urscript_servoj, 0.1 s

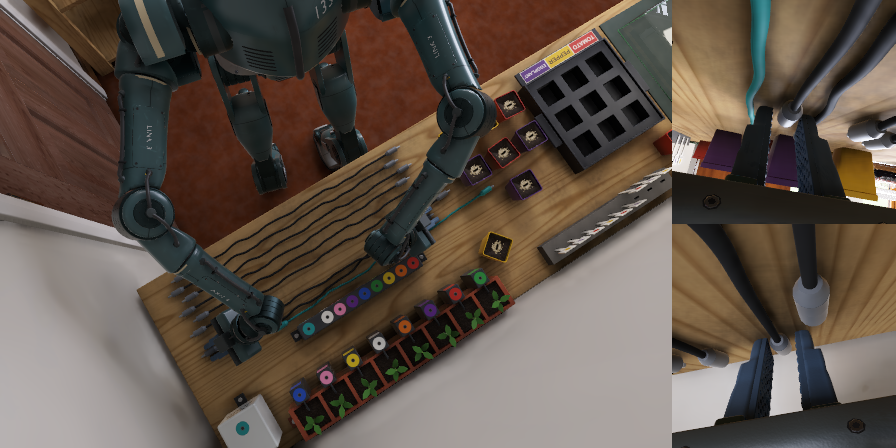R joints 87 24 -124 60 60 -83 -54, 602 -373 15, 17 -75 -64, 98 22 0, 19. L joints 91 5 -129 66 93 -102 -18, 481 200 16, -18 74 -65, -97 -24 0, 19. Torso joints 372. Base. Camera 563 -92 1040, -13 7 -99, 34 94 2
servoj([1.5213, 0.4158, -2.1706, 1.0520, 1.0515, -1.4559, -0.9347]) # right
rq_move(212) # right
servoj([1.5857, 0.0852, -2.2598, 1.1539, 1.6243, -1.7763, -0.3068]) # left
rq_move(211) # left
set_torso([0.372])
set_base([0.000, 0.000, 0.0000])

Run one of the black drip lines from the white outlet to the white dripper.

servoj([1.5188, 0.4171, -2.1714, 1.0502, 1.0525, -1.4512, -0.9356]) # right
servoj([1.5687, 0.0484, -2.2486, 1.1037, 1.6269, -1.7908, -0.3185]) # left
